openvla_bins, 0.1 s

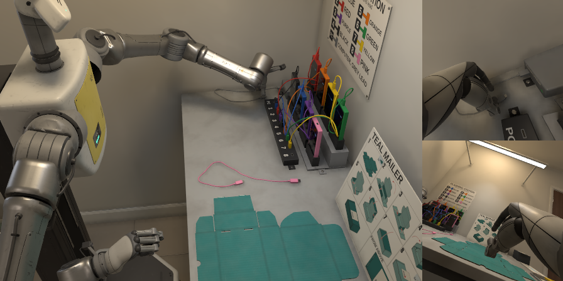R -139 277 1110, 83 6 55, 43 -70 -57, 9, tips 17 33 122, 18 68 124, 7 47 81, -11 44 71. L 215 -212 1760, 19 72 67, 26 62 -74, 7, tips 17 -35 122, 19 -67 123, 7 -48 75, -11 -43 70. Base. Camera 1025, -4 -76 -65

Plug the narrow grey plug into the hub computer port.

128 128 128 128 128 128 22 128 128 128 128 128 128 128 128 128 128 128 128 127 129 128 128 127 128 17 128 128 128 128 128 128 128 128 128 128 128 128 128 128 128
